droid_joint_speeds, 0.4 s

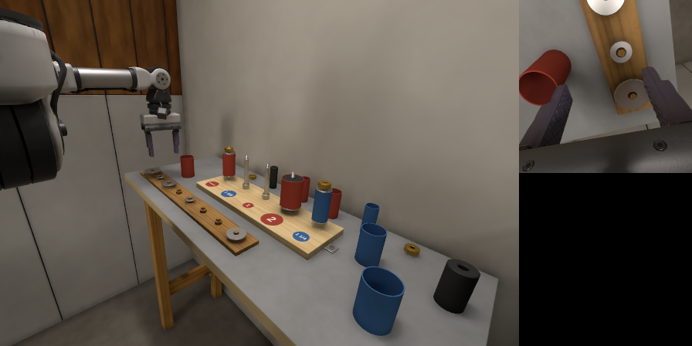R joints -75 97 88 94 83 92 99, 716 253 104, 0 0 -100, -89 46 0, 70. Torso joints 587. Base. Camera 137 -335 327, 86 36 -35, 40 -92 4

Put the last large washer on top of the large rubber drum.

[-0.03, -0.13, 0.13, -0.35, 0.13, -0.10, 0.39, 0.36, 0.000, 0.000, 0.000, 0.000]
